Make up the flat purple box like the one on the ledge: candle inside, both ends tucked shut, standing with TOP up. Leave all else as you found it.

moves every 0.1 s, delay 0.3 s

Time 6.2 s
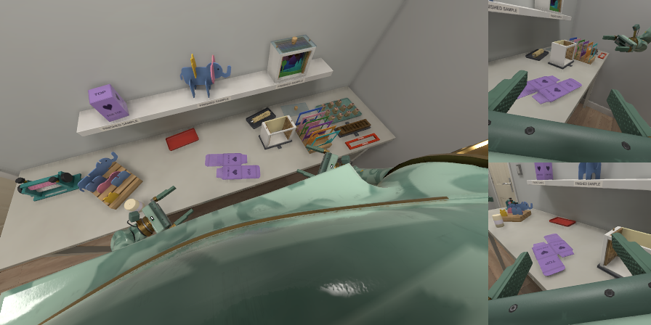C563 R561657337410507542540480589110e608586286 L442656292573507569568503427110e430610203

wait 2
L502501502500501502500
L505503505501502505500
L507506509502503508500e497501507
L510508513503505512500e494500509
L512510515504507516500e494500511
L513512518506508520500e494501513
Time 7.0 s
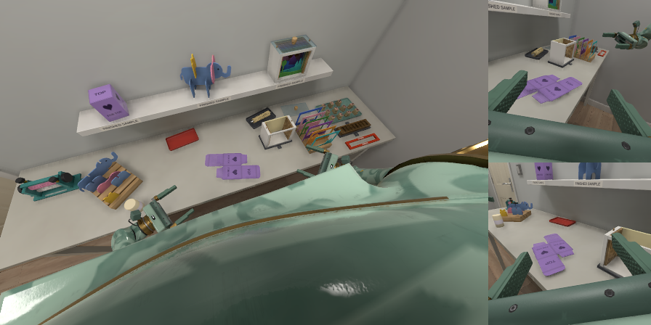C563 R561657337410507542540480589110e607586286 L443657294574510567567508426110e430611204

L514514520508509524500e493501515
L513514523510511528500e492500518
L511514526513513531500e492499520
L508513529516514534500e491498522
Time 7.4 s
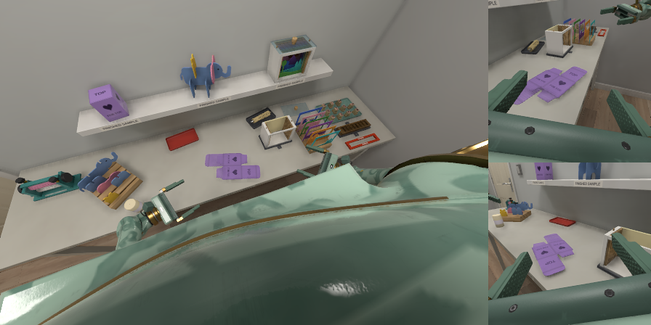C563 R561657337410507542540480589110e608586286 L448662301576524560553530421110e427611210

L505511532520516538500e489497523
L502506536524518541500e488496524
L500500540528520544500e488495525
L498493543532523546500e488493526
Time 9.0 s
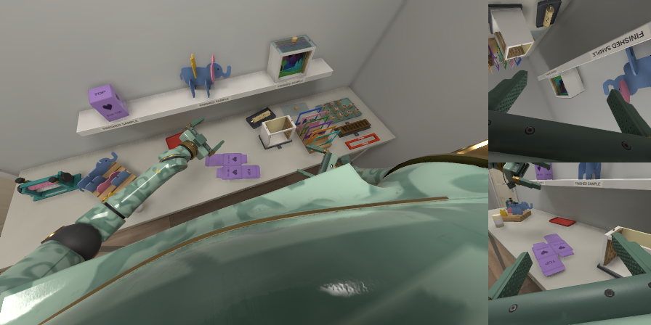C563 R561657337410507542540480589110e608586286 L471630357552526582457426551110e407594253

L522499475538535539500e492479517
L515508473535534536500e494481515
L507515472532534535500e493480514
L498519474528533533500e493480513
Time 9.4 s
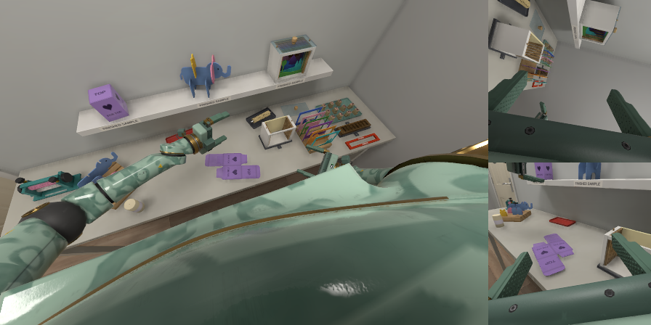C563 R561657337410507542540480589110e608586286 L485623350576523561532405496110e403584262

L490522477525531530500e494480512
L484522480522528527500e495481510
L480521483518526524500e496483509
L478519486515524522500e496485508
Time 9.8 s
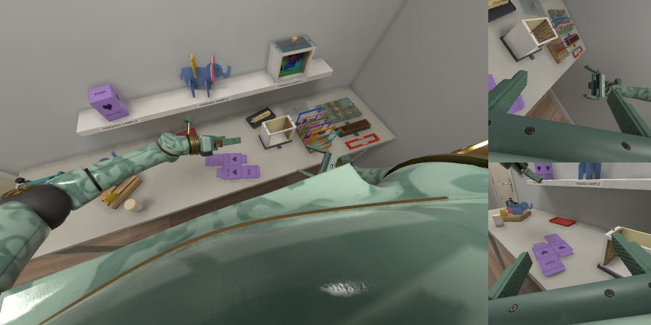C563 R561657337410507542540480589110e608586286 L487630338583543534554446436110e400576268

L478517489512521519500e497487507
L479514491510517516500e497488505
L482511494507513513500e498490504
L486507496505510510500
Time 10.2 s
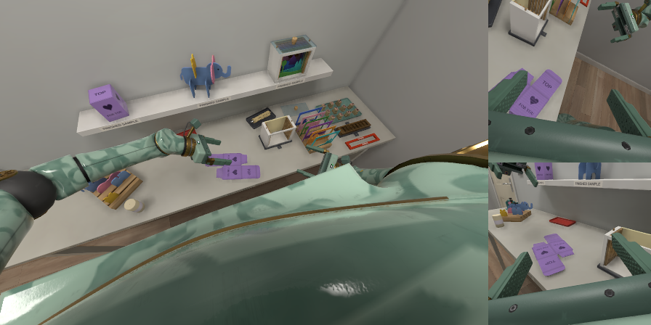C563 R561657337410507542540480589110e608586286 L478640331574565518536484408110e398569271

L491504497503507506500
L495502499502503503500
hold
L500500499500500500500
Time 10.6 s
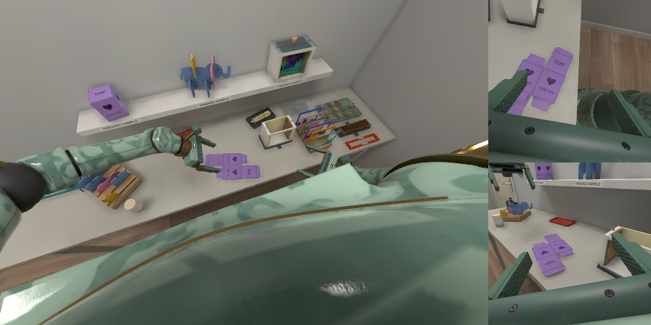C563 R561657337410507542540480589110e608586286 L470644329564576512520499402110e397566272

L501499499
hold
R494498500494500500500 L500499501500500500494
R483496501483501501500 L499500502
R473495502473502501500 L498500503500500500493
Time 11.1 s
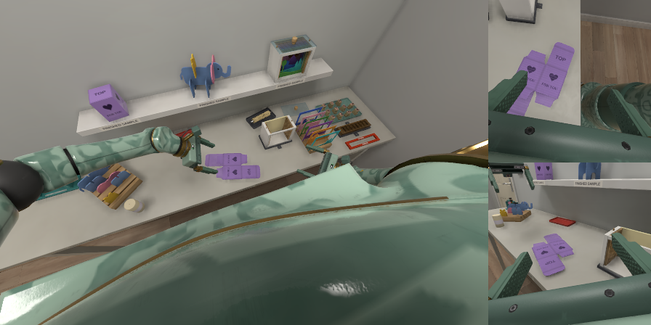C563 R561657337410507542540480589110e608586286 L470644329563577512518500402110e397566272

R468494502467503501500 L497500503
R467494502465504501500 L497499503500500500494
R467494503465506501500 L498500503
R468494503466508500500 L498500503500500500494
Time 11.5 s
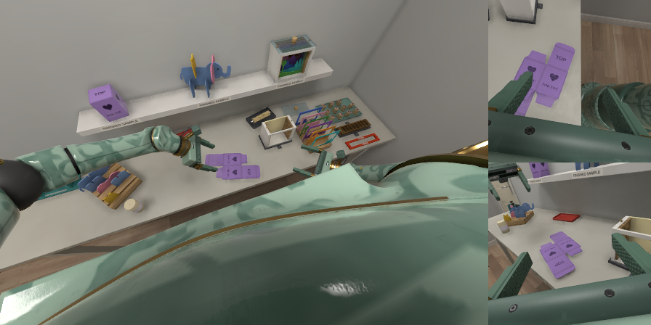C563 R552656338410518540542507591110e613577290 L469644330563577512518500402097e397566272

R468494504467509499500 L498500503
R468495505467510499500 L497499503500500500493
R468495505467512498500 L497500503
R468495506468514497500 L498500503500500500494
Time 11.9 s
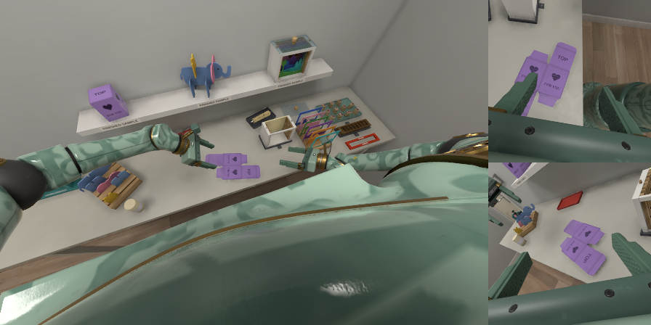C563 R538653338414538534550551570110e615570296 L468644331563577512518500402085e398566272

R468495506468515497500 L498499503
R468496506469516497500 L498499503500500500494
R469496508470518496500 L498499503
R469496508471519495500 L498500503500500500493
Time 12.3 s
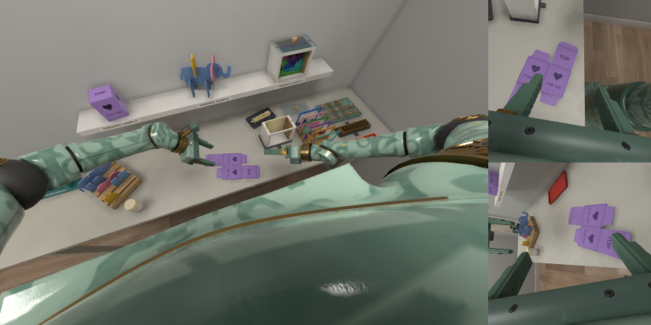C563 R523651341421556527562574528110e610567305 L467644333563577511518500402072e399566273

R469495508472520494500e476507518 L498500503
R469495508473521494500e473508518 L498500503500500500494
R470496510474522493500e469509518 L498499503
R470497510475523492500e465508519 L497500503500500500494
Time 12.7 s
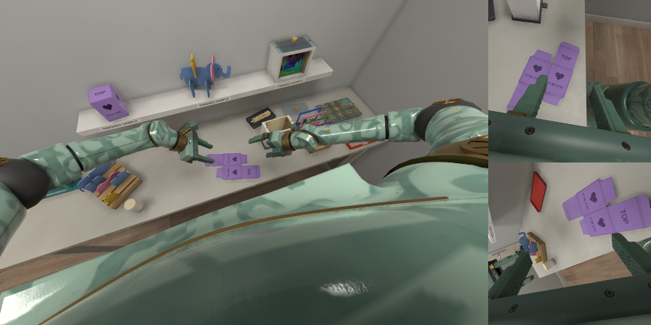C563 R510650344432571518567570476110e601569313 L466644334563577511518500402059e399567273

R470496511476524491500 L497500503
R471496511478525490500 L498500503500500500494
R471496512479526490500 L498499503
R471496513480527489500 L498499503500500500493
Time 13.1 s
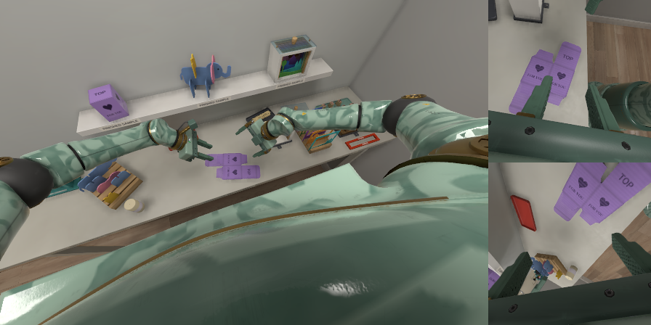C563 R496648348446584508557544431110e586572321 L465644336563577511518500402047e400567274

R471497512482527488500 L498499503
R473497512484527488500 L498500503500500500494
R476497512486525489500 L498500503
R482497509490519491500 L499499502
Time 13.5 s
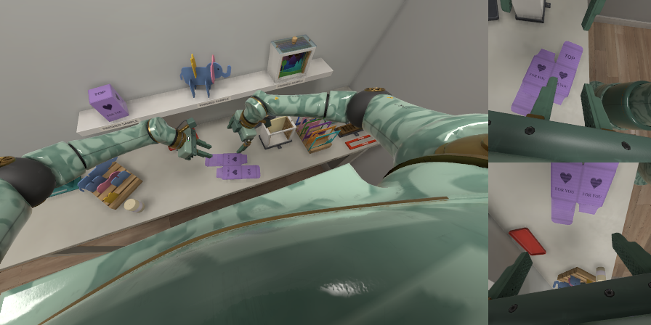C563 R483646353462593499528510405110e565573328 L464644337563576511518500402034e401567274

R491498504496509495500
hold
hold
hold
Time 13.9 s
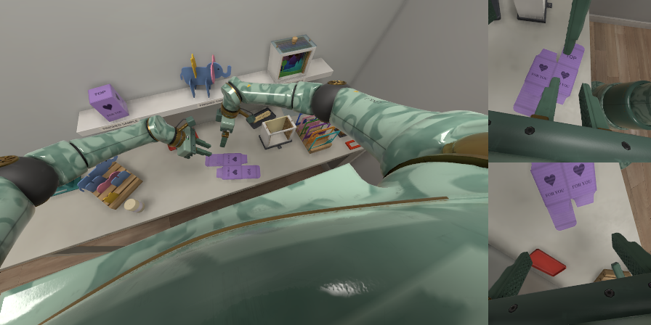C563 R474645358475597491496490401110e548571329 L464644338564576511518500402028e402567274

hold
R500501500 L499501500
R500505500e499503501 L500505500e500506499
R500510500e500509501 L501510499e500513498
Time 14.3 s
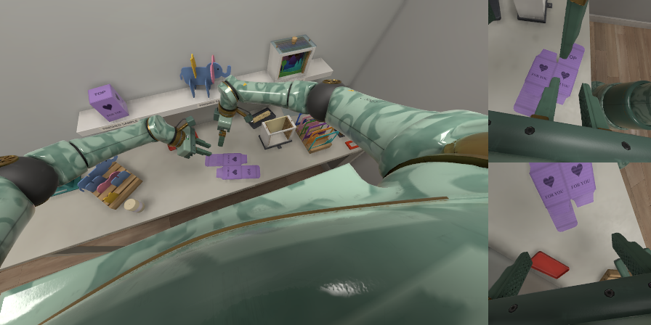C563 R474645358476597492496491401110e548571329 L464644338563577511518500402028e401567274

R501515500e500516500 L500515499e499519498
R500519500e500520500 L500519500e500522498
R500524499e499523499 L500524500e501525499
R500525499e499524499 L500525499e502526499
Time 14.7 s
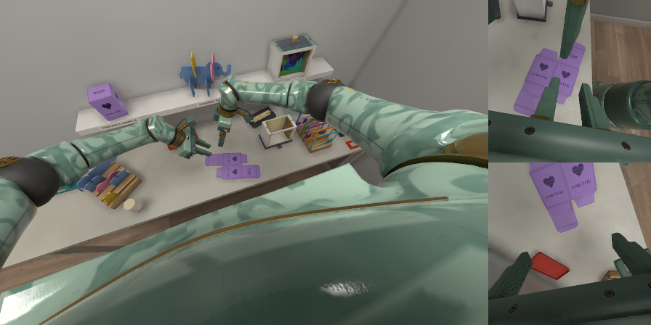C563 R474646358476597492496491401110e548571329 L464645338563577511518500402028e402569274

R500522500e500522500 L500522499e500523499
R500519500e500520501 L500520500e499522500
R500519499e501521501 L500520500e499522500
R500520499e501521501 L500520499e499522500
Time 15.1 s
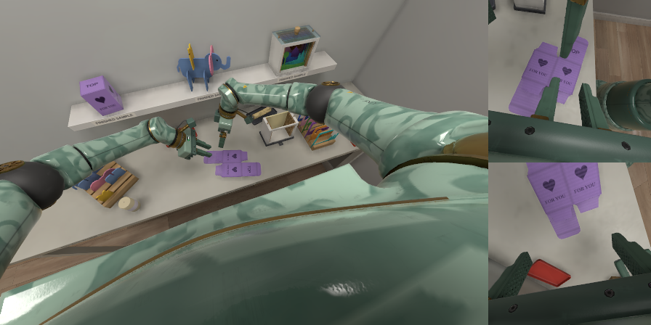C563 R474648357476597492496491401110e548573328 L464646338564576511517500402028e402571273

R500520500e501520501 L500519499e498521500
R500520500e501521501 L501519500e499521500
R501519500e501521501 L501519500e498521500
R501519500e501521501 L500520499e498521500
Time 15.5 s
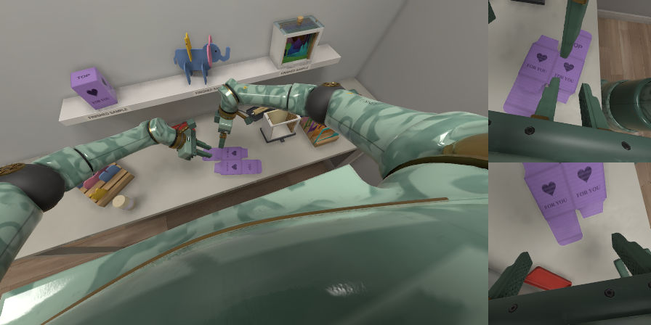C563 R474648357476597492496491401110e548573328 L464646337563577511518500402028e402572272

R500520500e500521501 L500520500e499521500
R500519499e501520502 L500519500e498521500
R500519499e501521502 L500519499e498521500
R500519499e501521502 L500519500e498521500
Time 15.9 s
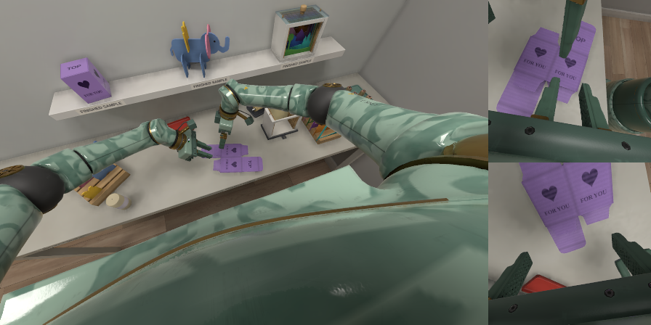C563 R474648356476597492496491401110e549573328 L464646336563576511518500402028e402572272

R500519499e501521502 L500519500e498521501
R500518500e501520503 L500518499e497520501
R500518500e501520502 L500518500e497520501
R500518500e501521502 L500518500e497521500
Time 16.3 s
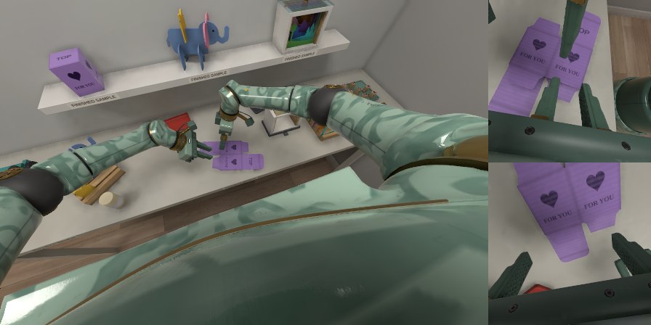C563 R475648355476597492496491401110e550574328 L465646335563576511518500402028e401573271

R500515500e503520503 L500515499e495519500
R500510499e504515504 L500510499e494515501
Re503508502 Le497508500
hold
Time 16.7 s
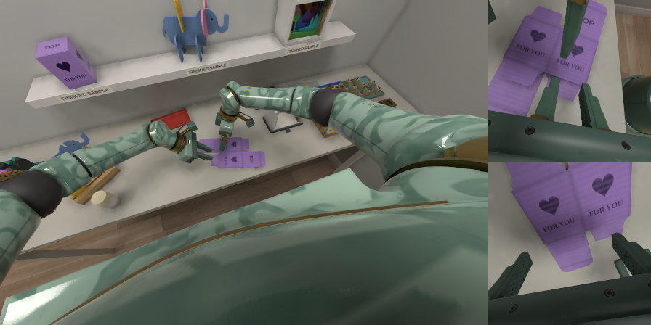C563 R475647354476597492496491401110e551574327 L465646334563576511518500402028e400573269

hold
hold
R500501500
L500501500
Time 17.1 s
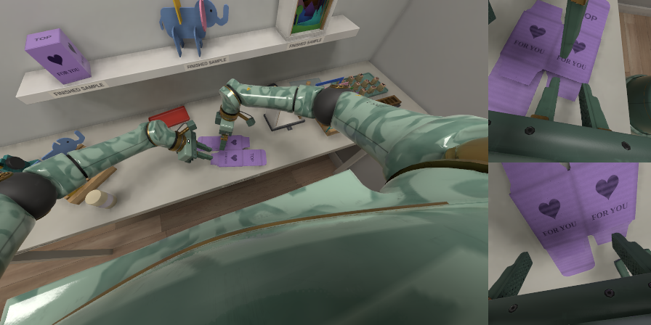C563 R476645353476597492496491400110e552572327 L465644333563577511518500402028e400571269

R500508500 L501509500
R500517499 L502519500500501500500
R500522499 L502525500
R499520500500501500500 L502524501
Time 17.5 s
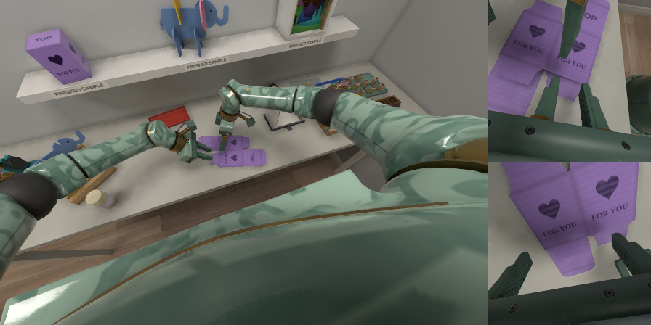C563 R475646353476597492496491401110e552573327 L465645334563576511518500402028e401572269

R500516500 L502519500501500501500
R500510500 L500513499
R500505499 L500506500
hold
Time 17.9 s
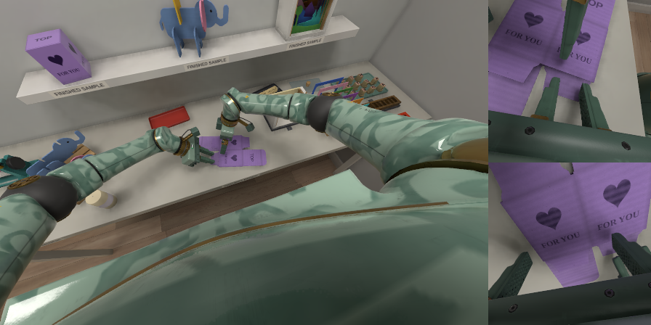C563 R475654353476597492496490401110e548577324 L466655334564576510517499401028e407578269

hold
R500501497
R500501495
R500501495
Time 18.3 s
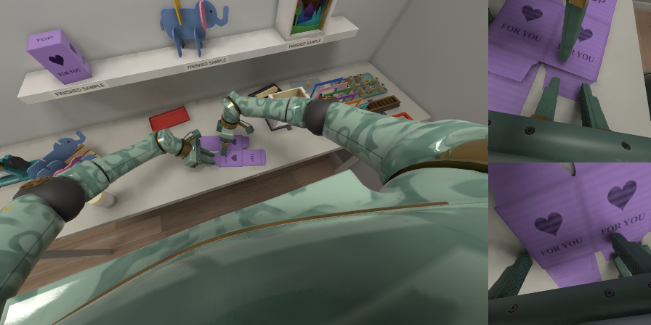C563 R475656353476597493495491400110e548577324 L466656334564576511516500401028e407578270

hold
hold
R500496498
R500491496
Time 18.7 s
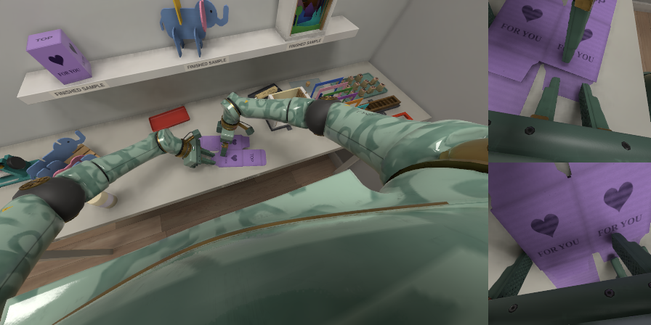C563 R475656352476597493495492400110e549578324 L466656334564576511516500401028e407578270

R500486495
R500483493
R499482490
R499482488
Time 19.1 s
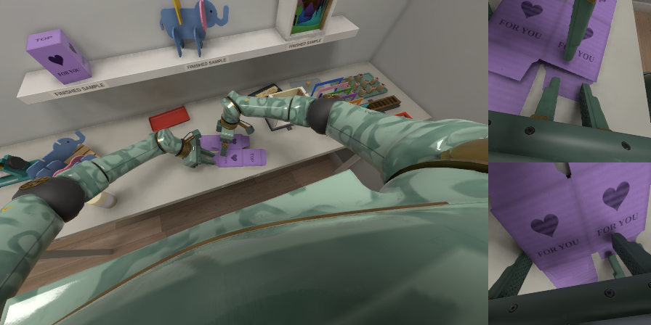C563 R475653351476597493496492400110e551576325 L466656334564576511516500401028e407578270

R499484485
R499486483
R499490481
R499495480
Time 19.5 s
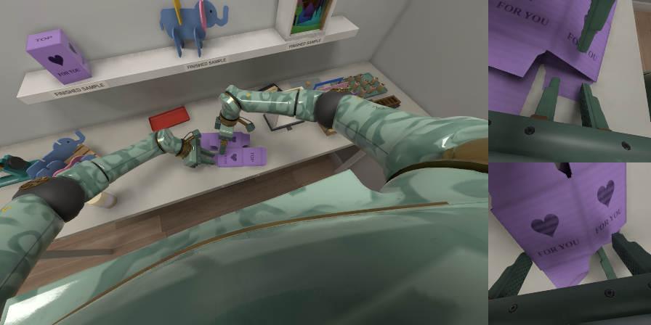C563 R475645348476597494495492400110e555573327 L466656334564576511516500401028e407578270

R500499485
hold
hold
hold
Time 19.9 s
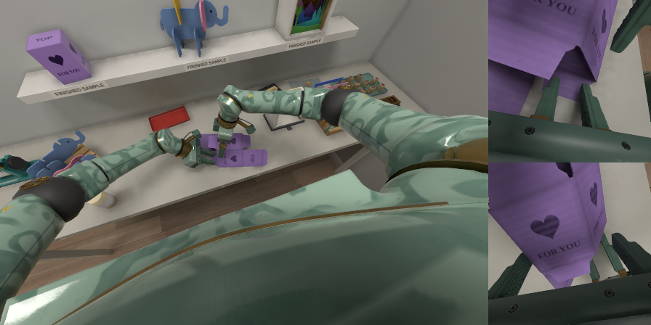C563 R476641341476597494495492400110e558573327 L466656334564576511516500401028e407578270

R505507498501498500500
R510513497503496500500
R513516496503496500500
R513516496503496500500
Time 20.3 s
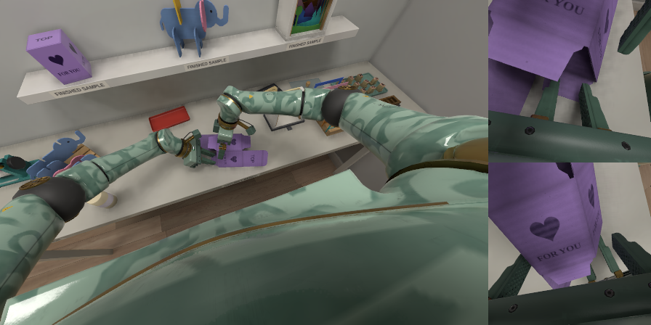C563 R476642341476597493497492400110e559573327 L466656334564576511516500401028e407578270

R512516496504496500500
R511516497504497500490 L499504500
R506510498 L497496499
R502503499500500500481 L493487499
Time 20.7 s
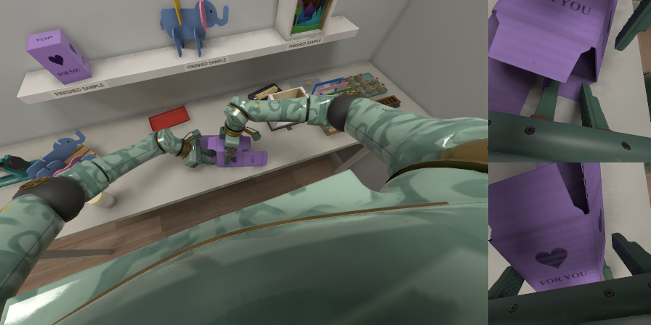C563 R482649339476597497503498400110e563576325 L466656334564576511516500401028e407578270

L488479499
R500499500500500500492 L485476497
L484477497
R500498501 L485480497
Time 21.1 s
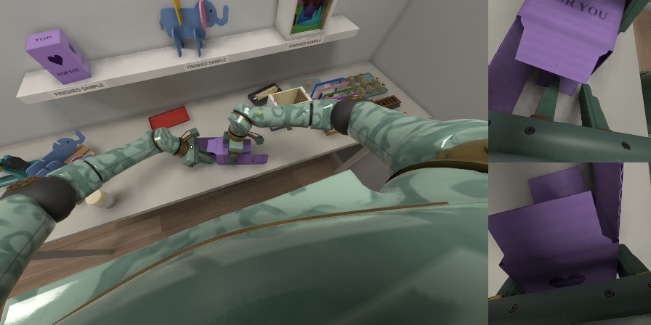C563 R483651338476597498504500400088e565577324 L463651333563577511517500401028e402575268

R500497501 L491487498
R500497500
hold
hold
